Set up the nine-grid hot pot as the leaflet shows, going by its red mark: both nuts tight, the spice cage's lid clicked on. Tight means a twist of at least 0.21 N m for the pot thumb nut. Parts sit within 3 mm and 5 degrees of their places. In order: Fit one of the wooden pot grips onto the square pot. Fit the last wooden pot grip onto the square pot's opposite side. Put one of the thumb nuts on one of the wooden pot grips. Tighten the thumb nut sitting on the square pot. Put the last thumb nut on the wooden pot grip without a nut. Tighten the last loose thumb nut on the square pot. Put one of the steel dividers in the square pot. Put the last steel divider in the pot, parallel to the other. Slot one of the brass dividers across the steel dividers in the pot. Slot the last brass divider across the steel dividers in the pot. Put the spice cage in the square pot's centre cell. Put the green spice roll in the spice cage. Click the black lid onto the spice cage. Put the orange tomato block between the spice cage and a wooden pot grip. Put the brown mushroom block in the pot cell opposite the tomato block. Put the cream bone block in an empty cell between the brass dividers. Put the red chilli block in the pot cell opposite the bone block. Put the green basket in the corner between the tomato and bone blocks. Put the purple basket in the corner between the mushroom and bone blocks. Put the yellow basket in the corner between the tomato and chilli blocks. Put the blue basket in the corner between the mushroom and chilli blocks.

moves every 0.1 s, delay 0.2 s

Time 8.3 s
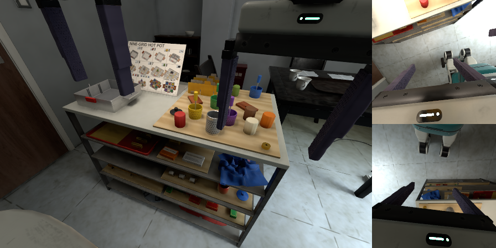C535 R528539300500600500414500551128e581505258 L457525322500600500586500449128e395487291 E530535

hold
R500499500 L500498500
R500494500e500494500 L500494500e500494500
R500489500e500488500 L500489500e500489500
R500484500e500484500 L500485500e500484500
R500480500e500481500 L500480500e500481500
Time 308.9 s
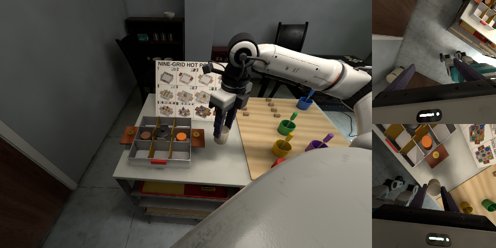C545 R526596342501600500575500566047e596546325 L398520235500600500582500557128e401483166 E466545

R447504501500499501500e453498520
R448504501e454494516
R449505501e455494512
R450506502501499501500e455498508
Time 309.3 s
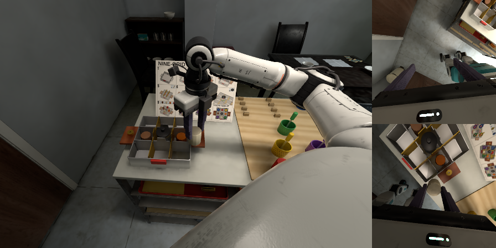C545 R499599342501600499574500567047e569549338 L398520235500600500582500557128e401483167 E466545

R454507502e457500505
R460507501e463502502
R472506501
R483504500
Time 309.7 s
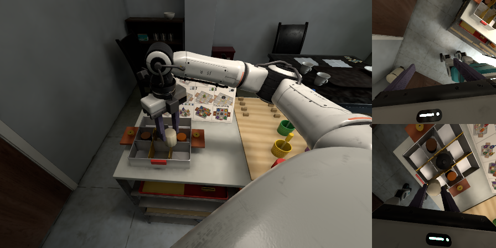C545 R478602343501600500574499567047e549548340 L398520235500600500582500557128e401484167 E466545

R492502500
hold
hold
hold
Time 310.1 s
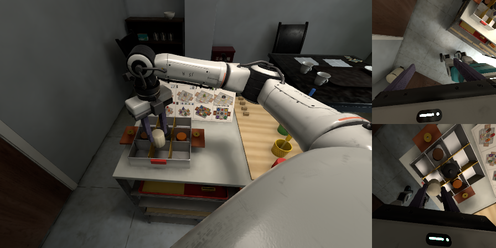C545 R471603343500600500574500567047e545549340 L398520235500600500582500557128e401483167 E466545

R500500500
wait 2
R500503500
R500508500
R500517500
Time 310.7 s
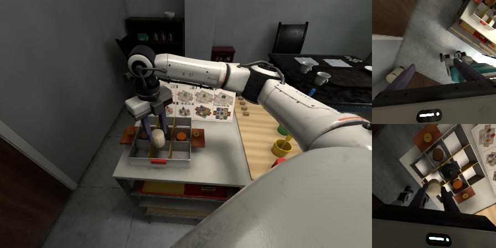C545 R471604343500600500574500567047e545549340 L398520235500600500582500557128e401483167 E466545

R500524500
R500528500
R500529500
R500530500
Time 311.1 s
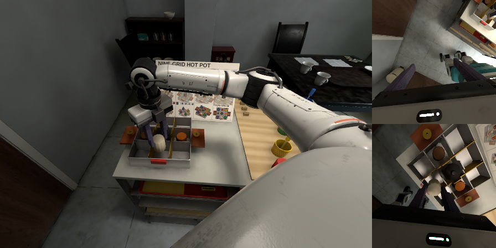C545 R471613343500600500574500568047e546553339 L398520235500600500582500557128e401483167 E466545

R499528500
R500523500
R500518500
R500511500
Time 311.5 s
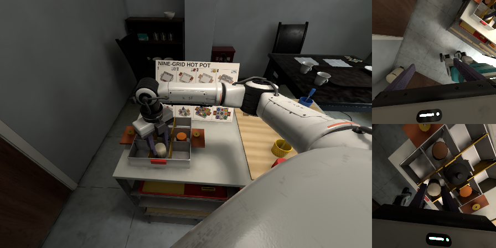C545 R471626343500600500574500567047e546559337 L398520235500600500582500557128e401483167 E466545

R500506500
hold
hold
R500501500500500500514
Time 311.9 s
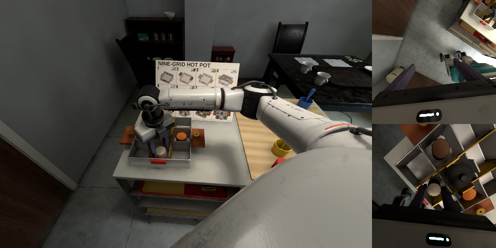C545 R471629343500600500574500568047e546560337 L398520235500600500582500557128e401483167 E466545

R500501500500500500506
hold
hold
hold
hold
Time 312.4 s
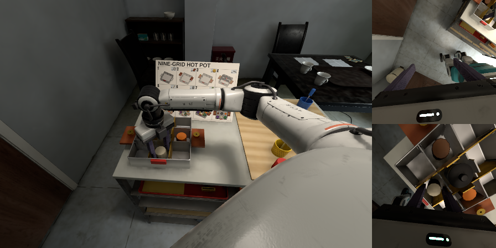C545 R471630343500600500574500568053e546560337 L398520235500600500582500557128e401483167 E466545

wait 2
R500493500
R500483500
R500470500
R501461500499500500517
R506459499
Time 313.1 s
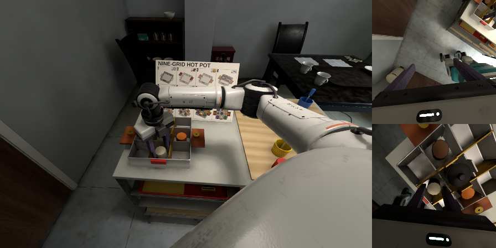C545 R471624343500600500574500568053e546557338 L398520235500600500582500557128e401483167 E466545

R513464498
R525476497
R536488495
R544495493500501499500
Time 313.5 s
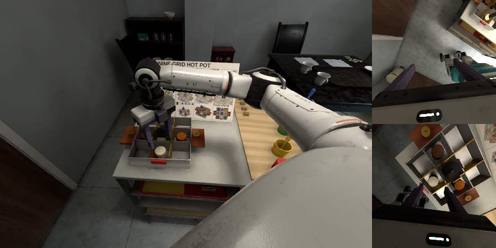C545 R475608343499600500574501568070e552551340 L398520235500600500582500557128e401483167 E466545

R546497493
R547499493
R547499493
R547499493499501500500
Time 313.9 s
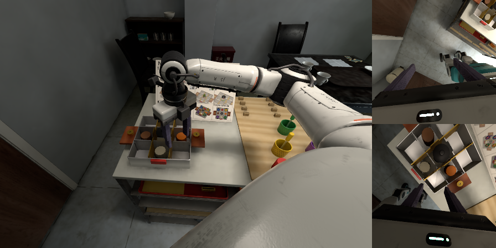C545 R495605340500600500574500567070e572549337 L398520235500600500582500557128e401483167 E466545

R548499493
R547499494499501499500
R547498495
R547498496
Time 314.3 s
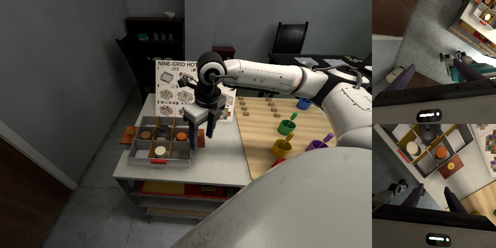C545 R516604337499600500575501566070e593545327 L398520235500600500582500557128e401483167 E466545

R548498499
R548499502500501499500
R548499504
R549498502499501500500
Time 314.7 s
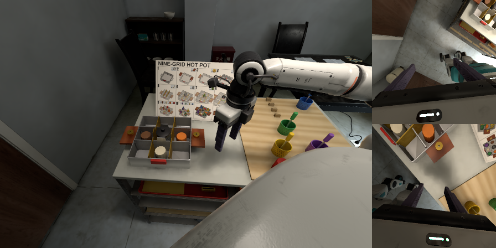C545 R537604336500600500576500566070e611536311 L398520235500600500582500557128e401483167 E466545

R549498499
R548499495
R547500492500501499500e515484456
R547500489
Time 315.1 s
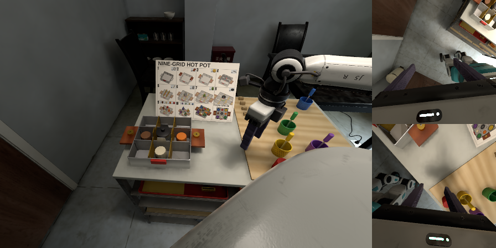C545 R559603336500600499576501565070e621525291 L398520235500600500582500557128e401483167 E466545

R545501487
R540503485
R534505485500501500500
R524506489
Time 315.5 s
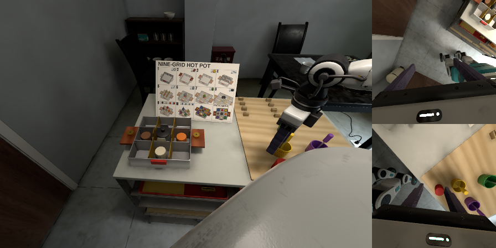C545 R579604331500600499577500564070e625519272 L398521235500600500582500557128e401484167 E466545

R514505493
hold
R501501499
hold
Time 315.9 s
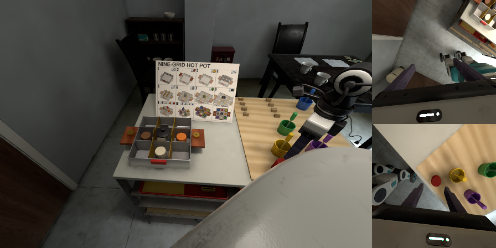C545 R589606326500600499577501563070e625517264 L398521235500600500582500557128e401484166 E466545

hold
hold
R501509502e501505504
R501519503
R502529504
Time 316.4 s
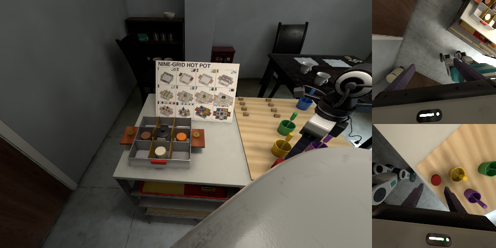C545 R589607326500600499577500563070e625518265 L398521235500600500582500557128e401484166 E466545

R502536504
R502535503
R501530502e500507513
R500520501e500506509
